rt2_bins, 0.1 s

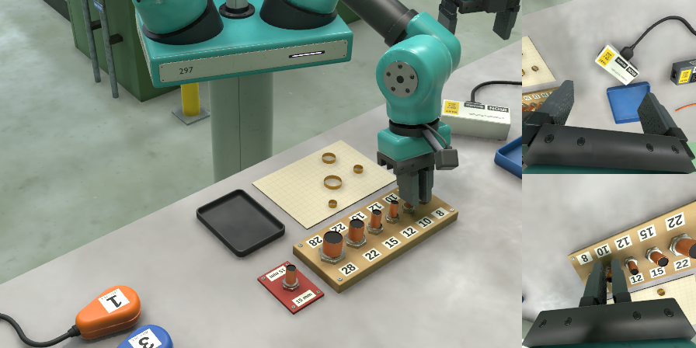R 815 70 61, 25 4 -97, 17 -99 0, 11. L 598 259 192, 0 0 -100, 0 100 0, 94. Camera 1524 -361 729, -76 21 -62, 26 97 0

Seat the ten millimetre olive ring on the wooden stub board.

0 128 128 126 128 128 128 254 128 128 128 128 128 128 0
